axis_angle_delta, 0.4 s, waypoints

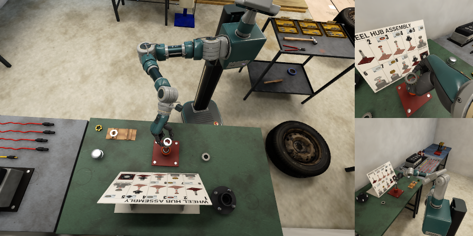R 482 -494 202, 52 26 -81, 45 -90 -1, 25, tips 15 17 124, 15 68 125, 7 45 63, -10 43 56, -22 42 51. Base. Camera 739 -552 964, -43 16 -89, 22 97 7

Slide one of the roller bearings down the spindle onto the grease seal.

position: -0.1 -0.3 -1.0; rotation: -0.74 0.42 -0.53 0.1; gripper: 1.1; thumb: 0.1 1.3 -0.2; index: 0.2 -1.4 -0.3; middle: 0.0 0.0 0.1; ring: 0.0 0.0 0.0; little: 0.0 0.0 0.0
base: 0.0 0.0 0.0
